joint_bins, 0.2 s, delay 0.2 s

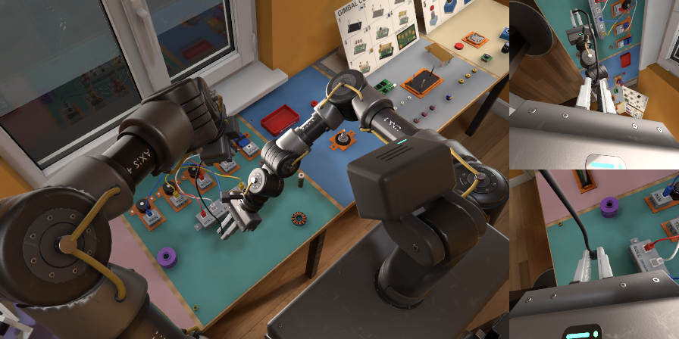R joints 81 19 -116 102 -18 -12 -100, 484 49 113, 12 69 -72, 99 -16 2, 13. L joints 149 13 -120 109 -32 36 78, 451 3 510, 14 -35 -93, 80 -51 31, 13. Torso joints 762. Base. Camera 32 243 1130, 46 -33 -83, -64 -77 -5

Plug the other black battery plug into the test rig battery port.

131 140 131 132 127 117 143 0 125 110 118 129 129 108 110 0 128 128 128 128
